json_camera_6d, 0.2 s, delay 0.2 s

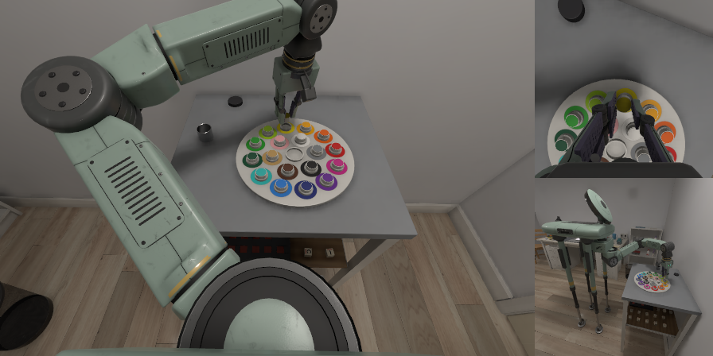R 51 -175 581, -7 43 90, 95 -26 20, 24. Base. Head 1 53. Camera 1225, 0 -60 -80
{"arm": {"position": [0.051, -0.175, 0.581], "rotation": [-0.317, -0.865, 0.390, 0.946, -0.257, 0.198], "gripper": 0.024}, "base": [0.000, 0.000, 0.000], "head": [0.016, 0.925]}

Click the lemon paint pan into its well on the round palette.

{"arm": {"position": [0.054, -0.170, 0.585], "rotation": [-0.317, -0.863, 0.393, 0.946, -0.258, 0.195], "gripper": 0.000}, "base": [0.000, 0.000, 0.000], "head": [0.014, 0.924]}
